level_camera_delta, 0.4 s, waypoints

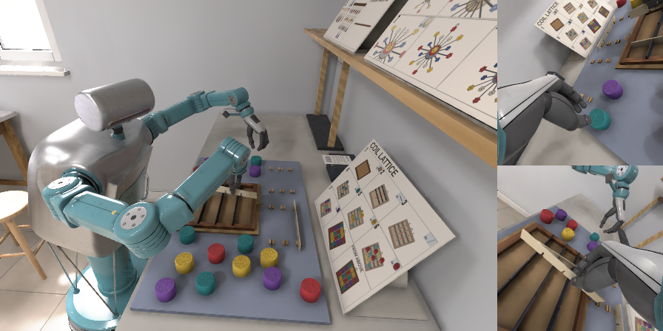R -43 520 729, -6 100 2, 18 -1 98, 0, tips 15 39 124, 22 53 124, 5 53 124. L 40 516 1036, 1 100 0, -83 0 55, 16, tips 15 -31 125, 21 -62 125, 4 -62 125. Base. Camera 616, 1 51 86, 100 -1 0

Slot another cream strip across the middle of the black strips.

R481521512500476502500t499508497i499495499m500496498 L500500500500500500501t500500500i500500500m500500500
